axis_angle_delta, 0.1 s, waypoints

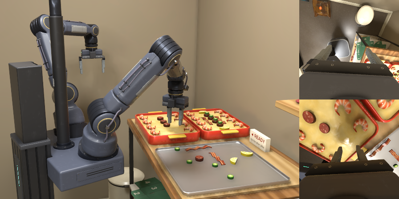R 450 -142 102, 0 0 -100, 43 -90 0, 44. L 310 432 265, 0 0 -100, 96 -27 0, 110. Base. Camera -488 -1330 601, 54 80 -25, 83 -56 0

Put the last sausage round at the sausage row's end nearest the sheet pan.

right position: -2.1 -8.7 -0.4; rotation: -0.74 0.67 -0.12 0.5
left position: 0.0 0.0 0.0; rotation: -0.18 0.00 -0.98 0.8
base: 0.0 0.0 0.0
